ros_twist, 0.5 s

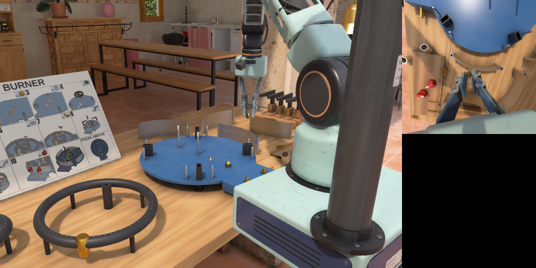R 532 -321 128, 0 0 -100, 82 57 0, 14. Base. Camera -264 520 462, 73 -59 -34, -62 -78 0

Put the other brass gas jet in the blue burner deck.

twist: {linear: {x: -0.034, y: 0.108, z: 0.008}, angular: {x: 0.00, y: -0.01, z: 1.94}}
gripper: {position: 0.000}
cmd_vel: {linear: {x: 0.000, y: 0.000}, angular: {z: 0.000}}
